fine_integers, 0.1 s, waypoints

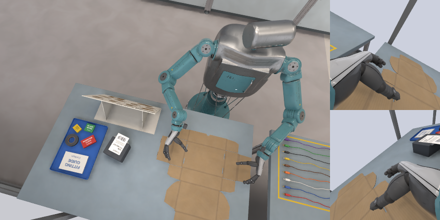R 669 -256 977, 64 62 -46, 60 -77 -21, 92, tips 15 -7 124, 21 100 125, 4 101 125. L 675 124 957, 40 -79 -46, -82 -54 21, 92, tips 15 7 124, 21 -100 125, 4 -101 125. Base. Camera 880 -308 2056, -39 -7 -92, -25 97 3
66890,-25568,97684,-22417,-6099,-12376,9206,1533,-680,12419,2108,9957,12547,414,10094,12529,67521,12449,95740,20386,-9435,10695,9192,1535,675,12421,2109,-9955,12548,417,-10080,12529,0,0,0

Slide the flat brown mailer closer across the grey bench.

69450,-26308,93055,-22340,-6341,-12372,6248,1535,921,12439,2108,8434,12557,414,8444,12527,69237,11997,92094,20394,-9420,10704,6235,1537,-927,12441,2109,-8433,12557,417,-8431,12527,27,54,0
